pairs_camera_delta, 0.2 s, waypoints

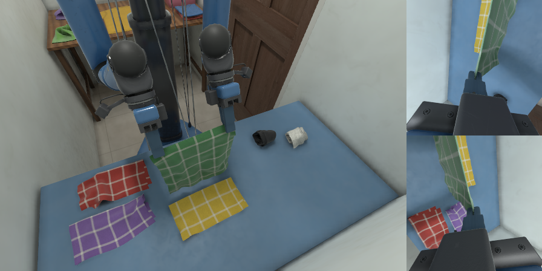R -115 41 506, 20 90 38, 36 30 -88, 2. L 73 -24 563, 20 90 39, -36 -30 88, 2. Base. Camera 1444, 2 -61 -79

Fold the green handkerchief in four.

R: position x=+0 y=+0 z=+0 rotation rx=+0.0 ry=-0.1 rz=+0.0 grip=-1 | L: position x=+0 y=+0 z=+0 rotation rx=+0.0 ry=+0.1 rz=+0.0 grip=-2 | base forward=+0 left=+0 turn_left=+0.0
